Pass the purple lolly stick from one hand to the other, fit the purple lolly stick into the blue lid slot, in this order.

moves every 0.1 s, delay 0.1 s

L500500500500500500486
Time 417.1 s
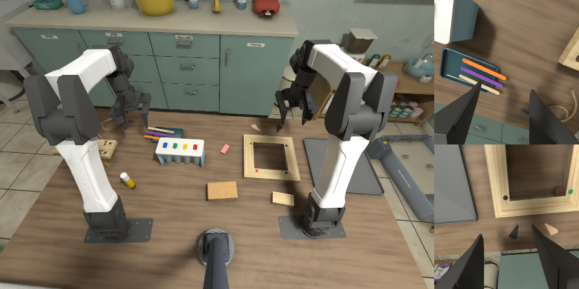C554 R572634369498600498400498499075 L426637367501600499400501498075

R495499504503498503500 L500502501500492501500
R486498511508495507500 L502506502500480504486
R477498517512491510500 L503510503500469506500
R468498522515488513500 L504514505500461507486
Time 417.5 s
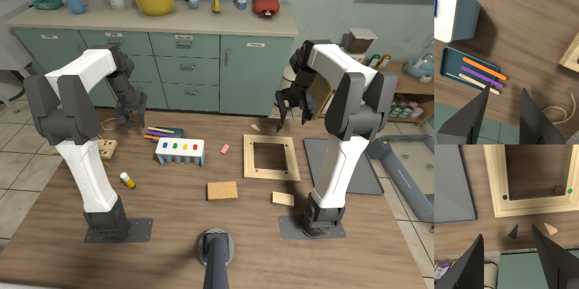C554 R571635370496600500400496498075 L426637367500600499401500489048

R461496523516486514500 L505517506500458508500
R455492524517485515500 L506518508500456508486
R454489524518484516500 L507517510501455508500
R454487522518484516500 L506517512502455508500
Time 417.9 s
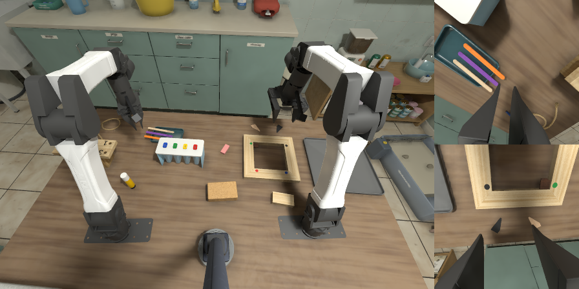C554 R561636376485598510402487486075 L428639368495600499410496456020

R455487520518484515500 L505517513502455508500
R455486519518483515500 L503517514503455507500
R454485518518483515500 L502517516503455507500
R453484517517483515500 L501518516504455507500
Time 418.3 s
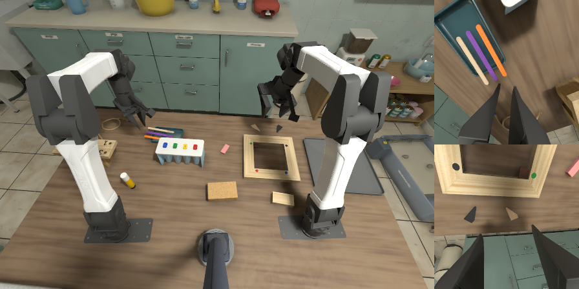C554 R551634381472594519407478472075 L429641371490600500433494426020

R454483516517483515500 L499518517504456507500
R454481514517483515500 L498519519505457507500
R454479511517482515500 L498520521506461507500
R454477509517482515500 L497522522507467506500
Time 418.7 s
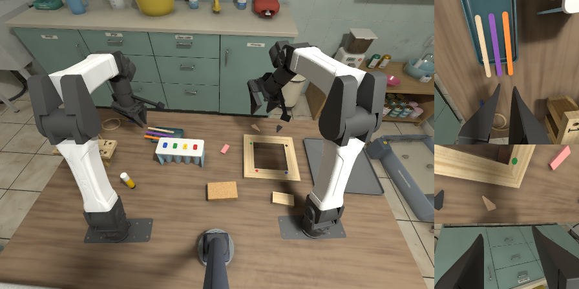C554 R540633384459588525414472457075 L429643376486599501464496407020

R453475508517482515500 L498526517505475505500
R454475506517482515500 L498532508502482504500
R457476503516483513500 L499533501
R461478499514484512500 L499532497498493502500
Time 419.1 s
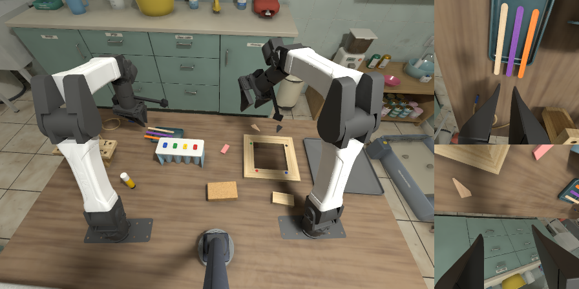C554 R529629386447580528424469443075 L428647379483598502482499402020

R468480497511487509500 L500527496497496502500
R475482497509489508500 L500520498
R482484497 L500516499
R488486497506494505500
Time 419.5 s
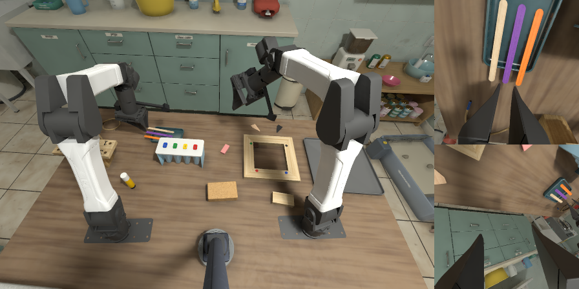C554 R522627386440575528431469435075 L428651378482598500485497401020

hold
R493488496 L501510499498499501500
hold
hold
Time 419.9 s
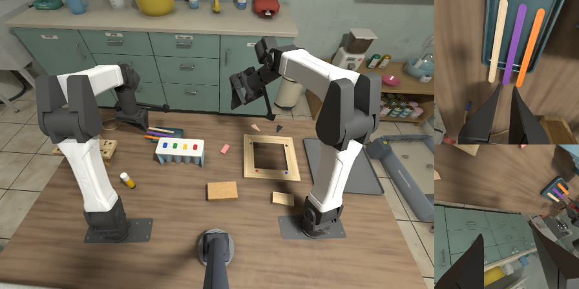C554 R521626386439574528432469434075 L428652378482598500485497401020

L501511502500499501500
L501514506502500501500
L501518506502501501500
L501522504501502501500
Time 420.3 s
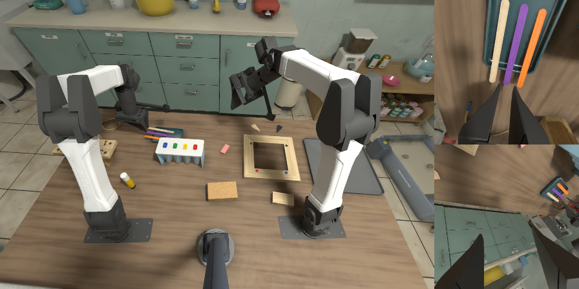C554 R521626386439574528432469433075 L428653378482598501485499401020

L501524501500503501500
L501526498
L501525496497503501500
L501522494
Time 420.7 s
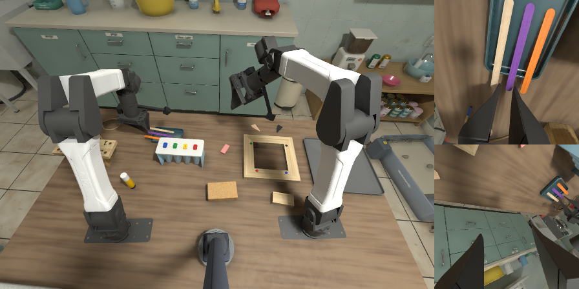C554 R521626386438574528432469433075 L428657379482598503485500401020

hold
hold
hold
L501510497498502501480
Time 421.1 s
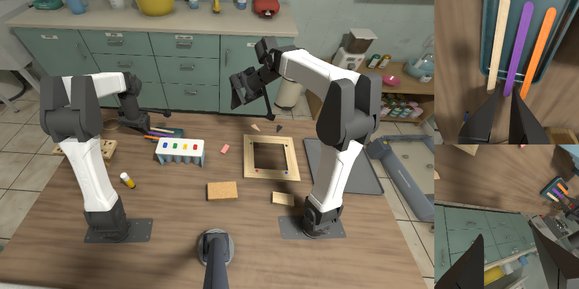C554 R521626386438574528432469433075 L428659378482598502484499401020

hold
hold
hold
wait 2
R486484499508492506490 L504493491496502499500
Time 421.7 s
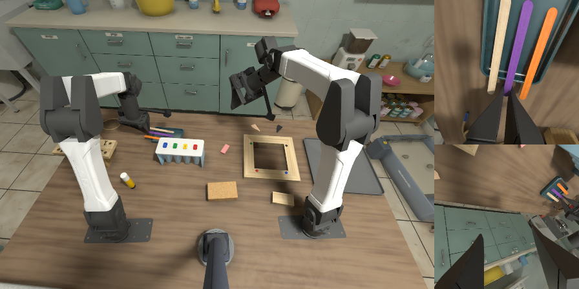C554 R521626386438574528432469433075 L428659378482598502484500401009

R477478501512488510480 L507477487496502497500
R465471499516483514500 L513463489497502492500
R455466495519479517489 L519450495500502486500
R448462490520476518500 L530443502504502478500
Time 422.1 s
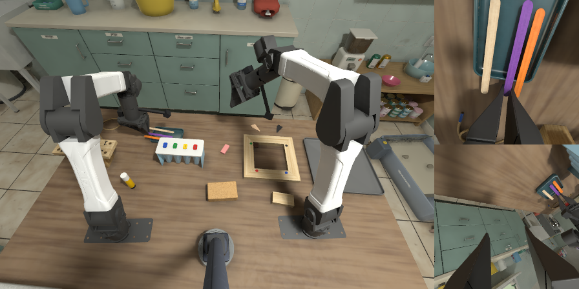C554 R517624387433569528438469428045 L429657376484599498484495401009

R444459485521475519490 L539445501505502471500
R444457482522474519500 L545456490501502464500
R447456479522474519500 L547467479497501460500
R450456477522474519500 L547471478497501457500
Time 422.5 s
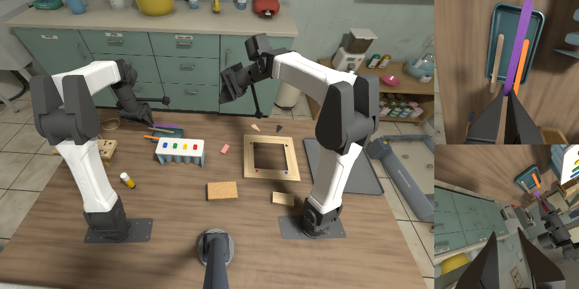C554 R501617383418553521461474412034 L439645376510600501483502401009

R452455475522474519500 L547470482499500455500
R454455472522474519500 L545466486501500454500
R456456468521474519500 L543461492504499454500
R459457466520475518500 L538459495505498453500
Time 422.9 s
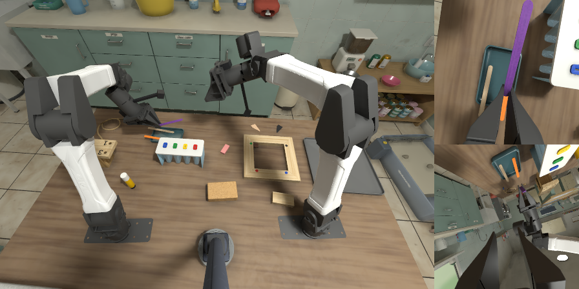C554 R489609378408539510482485403034 L449640371544590497486503401009

R462462467518478516500 L533459495506496453500
R464477473513484512500 L528460495506495454500
R466491481508489508500 L522461494506494456500
R466495487506493506500 L515466493506494461500
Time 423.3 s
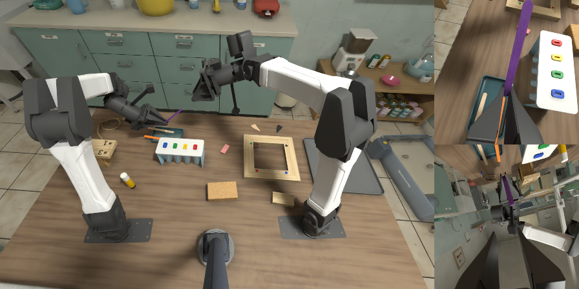C554 R479603371404528499499495400034 L457634369574567499493506400009

R467493492505494505500 L509471493505494467500
R472495496 L504477493504494475500
R477499500 L501483494504495482500
R483500503 L500486496
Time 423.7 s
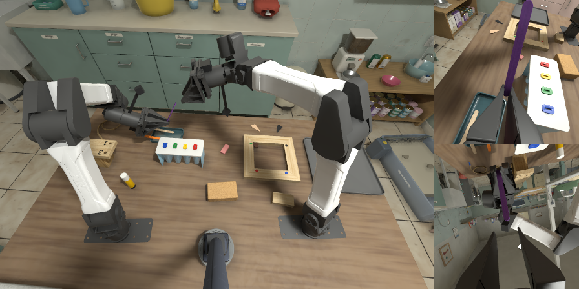C554 R472601368403525495505499400034 L459631367587549502500505400009

R488500503501500501500 L500487498505498492500
hold
hold
L499490500
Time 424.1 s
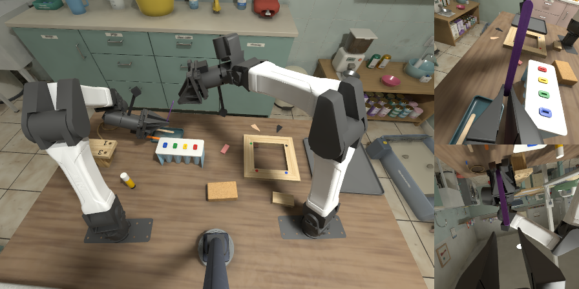C554 R471601367403525494506499400034 L459630366590544504502504400009

hold
R493501505501501501492
R491508505500502501500
R489516505499502501500
R485522504498503500500
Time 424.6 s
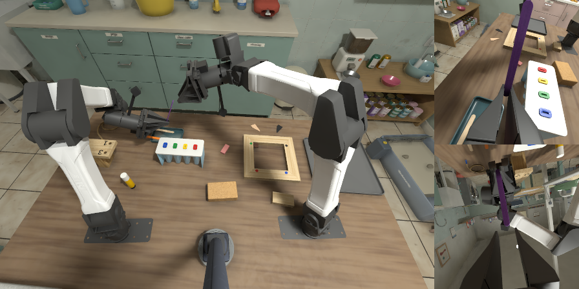C554 R470601367403524494506500400026 L459630366590543504502505400009

R481527502497502500500
R477523501497502500500
R475514501499501501500
R477508501500500502500
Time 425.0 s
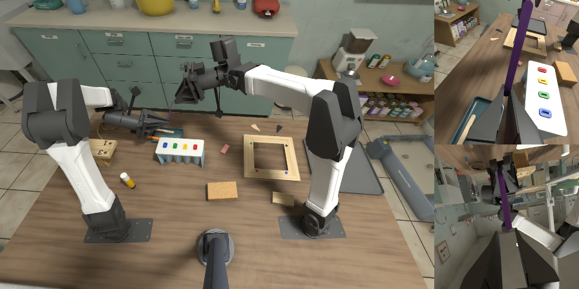C554 R466604367403523495505499400026 L459630366590543504502505400009

R481505501
hold
hold
R492500505
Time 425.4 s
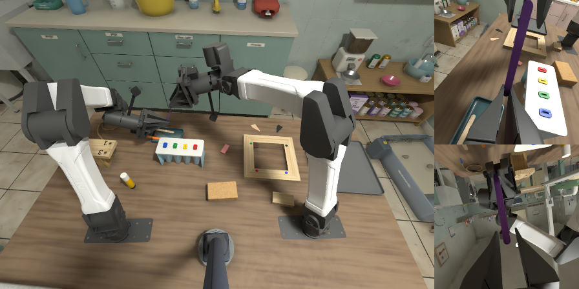C554 R463606366403522494506499400026 L459630366590543504502505400009

R493500505500501501474
hold
hold
hold
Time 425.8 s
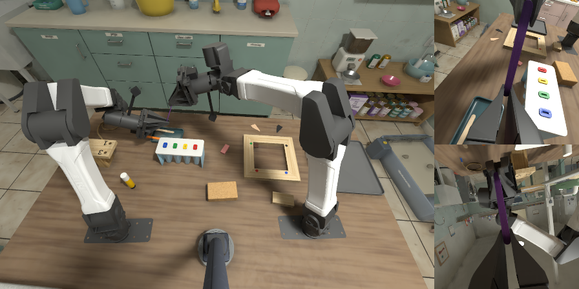C554 R462605366403522494506499400009 L459630366590543504502504400009

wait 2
L499494494503501500527
R494503505500502500500 L498497488501503502500
R498511506499504496500 L494500486498504503500
R503518506497507491500 L488503487494504505500
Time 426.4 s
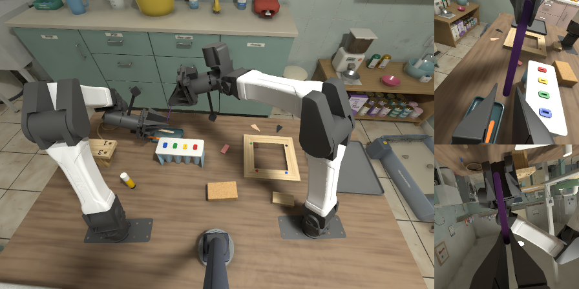C554 R462605366403522494506499400009 L459630366590543503501505400036

R508518501496512485500 L476506495489501510500
R510514492495516478500 L465508508487498516500
R503502474498516474500 L458509522488494522500
R494485456502512474500 L456507531491492527500
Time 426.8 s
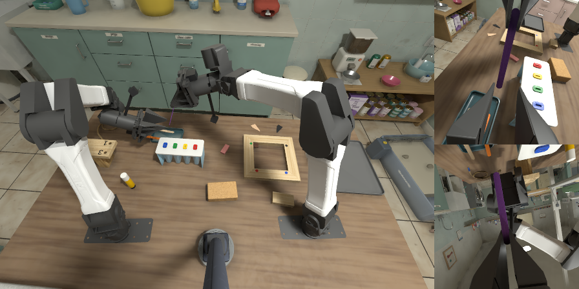C554 R464611367405532501497494400009 L454630365587549501501499400036

R485468443507506479500 L460495536498491529500
R482462439509501484500 L466482539506490527500
R486478453507500487500 L473479535508492522500
R492501472503501488500 L479481526507493517500
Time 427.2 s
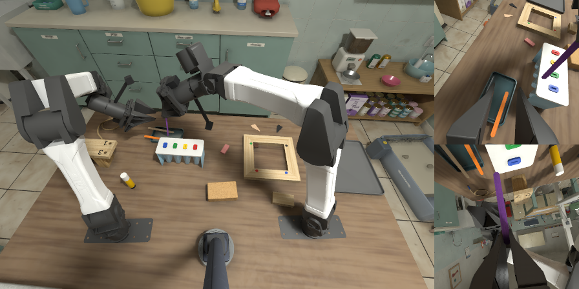C554 R457607353412548504493497400009 L445628374576565506507502400036

R499516489501502489500 L484485518506494512500
R503521500499503490500 L489488511
R502519505
hold
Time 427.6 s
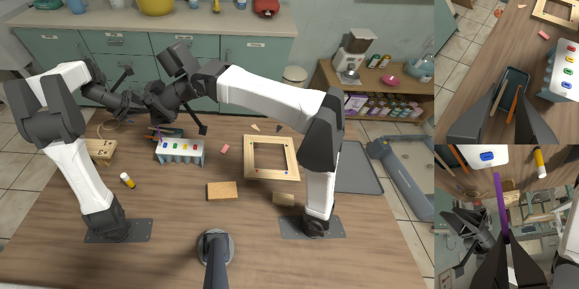C554 R454606345416554505494499400009 L441625380567573512511507401036

hold
L494489505
hold
R496502507501503500500
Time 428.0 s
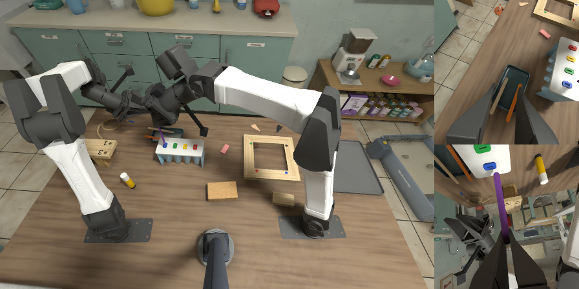C554 R454608345418556505493499400009 L441626380567574512512506401036

R494501510501505501500
R492504511
R491508512500506500500
R491514511
R491519511499504498500
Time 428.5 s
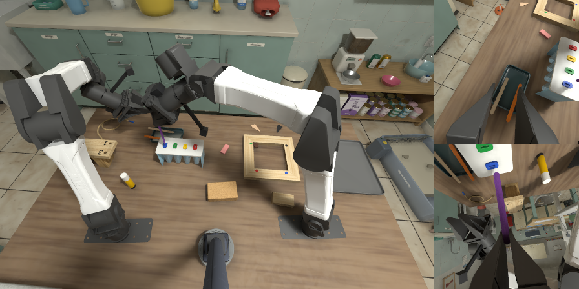C554 R454608346418556507491499400009 L441626380566574513512506401036

R492519509
R493519508498502498500
R493516507
R493513507499502499500
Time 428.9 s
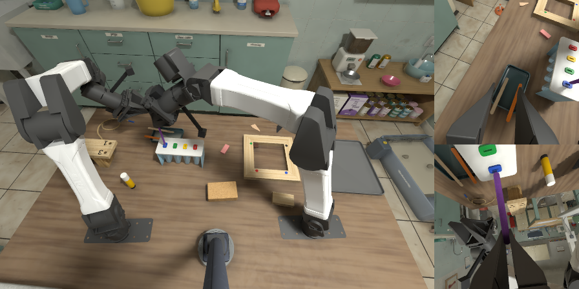C554 R453612348419558508489499401009 L441626380566574513512506401036

R492510507500502500500
R492509507
R492508507
R492506507501502501500
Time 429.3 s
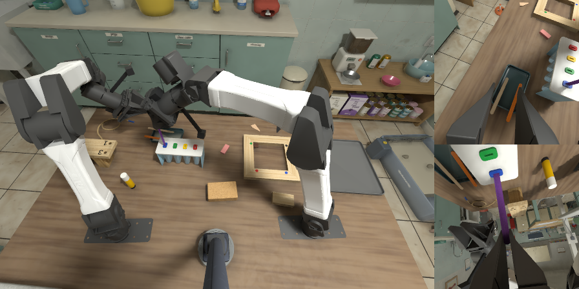C554 R452614348419558508489498401009 L441626380566574513512506401036

R492504507
hold
R493503507
R493504506
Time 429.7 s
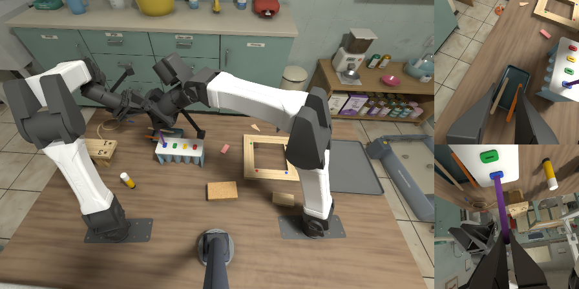C554 R452614348419558508489498401009 L441626380566574513512506401036

hold
R494505506500502501500
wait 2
R496498505501503503507
R498493505502504505500
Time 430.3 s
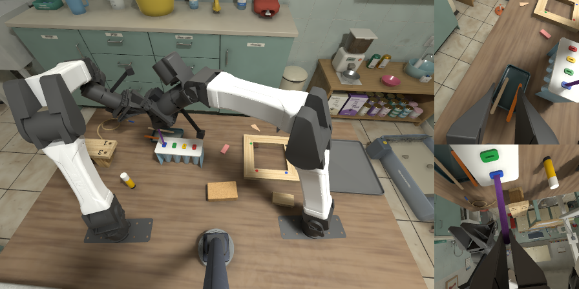C554 R452614348419558508489499401009 L441625380566574513512506401036

R498497505503504506500
R499503504
R500506503
R500504503
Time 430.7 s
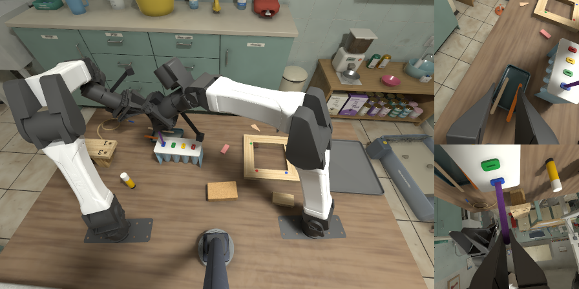C554 R451619349419557509488498401009 L441625380566574513512506401036

R499503503
R499506503502502504500
R498519503501502502500
R497532503499502500500
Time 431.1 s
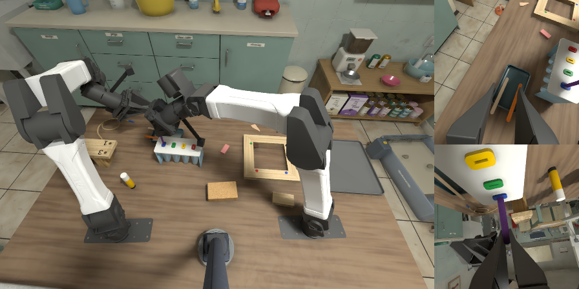C554 R451624349418557509487498401009 L441625380566574513512506401036

R498537503499502498500
R500539503
R501539502498502497500
R503539501498502496500
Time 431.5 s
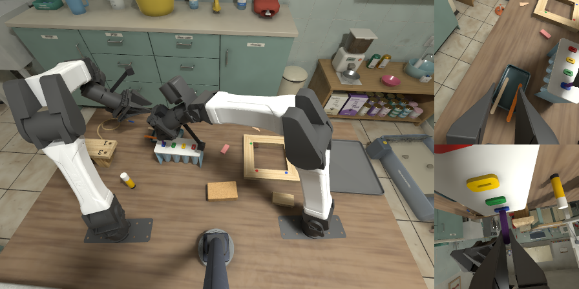C554 R451630349418557509487498401009 L441625380566574513512506401036

R503535501497502496500
R503529500
R503524501
hold
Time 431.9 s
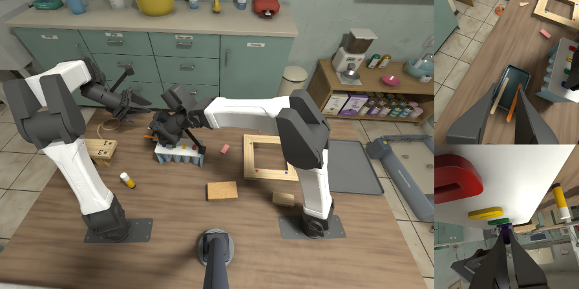C554 R452635349419558509487498401009 L441625380566574513512506401036

hold
hold
hold
R506523496497500495519
R508520493496498494500
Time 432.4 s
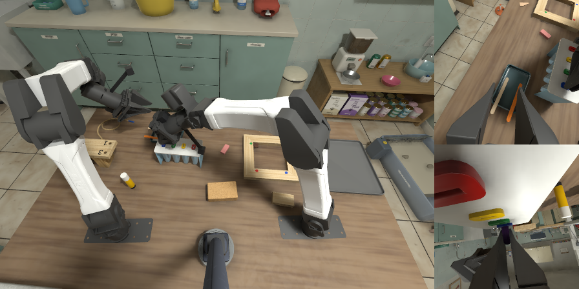C554 R451635349418557510487498401009 L441625380566574513512507401036

R508501494498498497500
R508479495500497500500
R512466495501497501500
R517456494
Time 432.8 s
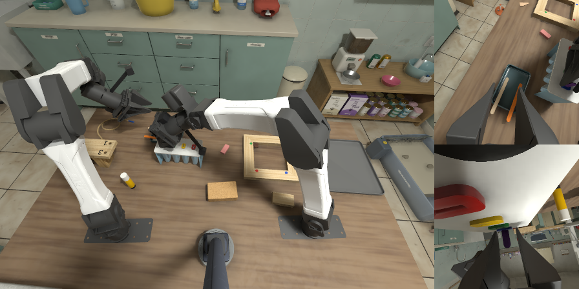C554 R452636348419559509487497401028 L441625380566574513512507401036

R527452492501497502500
R534452493501498502500
R534456495502499503500
R532467496501500502500
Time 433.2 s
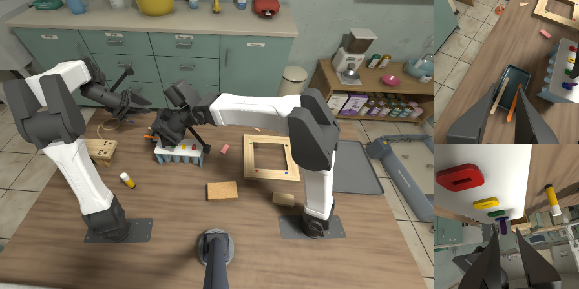C554 R457629347420559508488497401028 L441625380566574513512507401036

R525484494
hold
hold
hold
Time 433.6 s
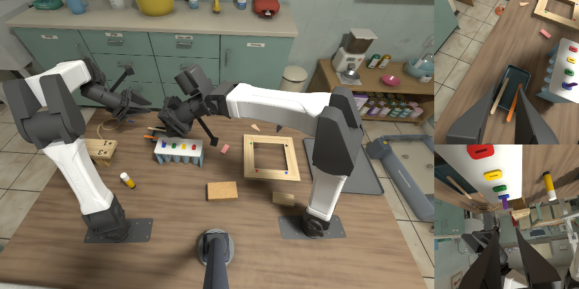C554 R463619347418556510487499401028 L441625380566574513512507401036

R508500495
hold
hold
hold
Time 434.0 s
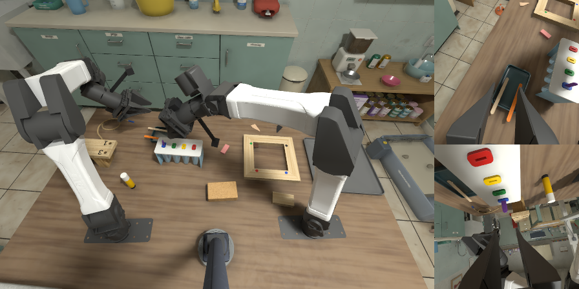C554 R463620347419557510487498401028 L441625380566574513512507401036

hold
hold
hold
hold
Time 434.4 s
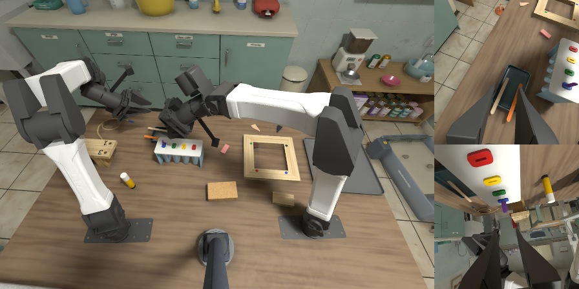C554 R463620347419557510487498401028 L441625380566574513512507401036

hold
